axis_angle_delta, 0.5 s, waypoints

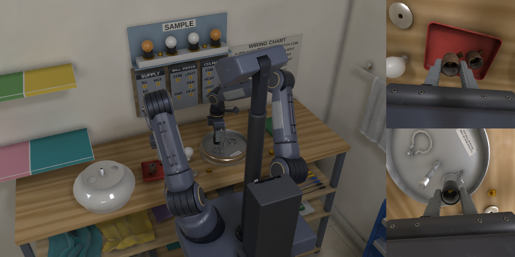R 501 -98 963, 0 0 -100, -98 20 0, 33. L 475 168 945, 0 0 -100, 0 100 0, 33. Base. Camera -819 460 2042, 77 -26 -58, -34 -94 -3

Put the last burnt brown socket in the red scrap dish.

right position: -0.1 0.0 -2.7; rotation: -0.01 0.05 -1.00 1.8; gripper: 2.7
left position: 0.0 0.0 -2.5; gripper: 2.7
base: 0.0 0.0 0.0
